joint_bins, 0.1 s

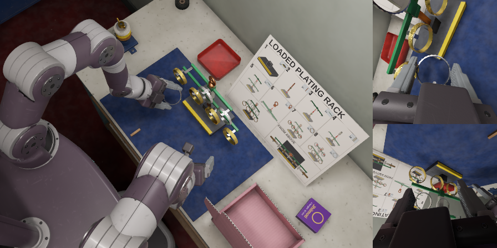R joints -21 13 74 97 -3 -44 156, 387 -54 195, 58 26 -77, -66 71 -25, 80. L joints 12 43 63 73 -39 -42 -57, 477 180 113, 60 -30 -74, -80 -21 -56, 64. Torso joints 890. Base. Camera 165 -273 1387, 21 26 -94, 78 -62 1

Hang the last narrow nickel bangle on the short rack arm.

128 128 128 128 128 128 128 218 129 125 133 127 130 120 112 140 128 128 128 128
